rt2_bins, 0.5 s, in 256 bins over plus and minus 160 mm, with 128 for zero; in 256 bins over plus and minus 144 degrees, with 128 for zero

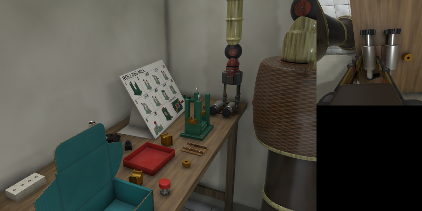R 335 -118 37, -1 1 -100, 100 3 -1, 41. Camera -4 1128 490, 50 -80 -33, -85 -52 -5

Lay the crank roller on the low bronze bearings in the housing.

0 128 128 144 128 128 128 197
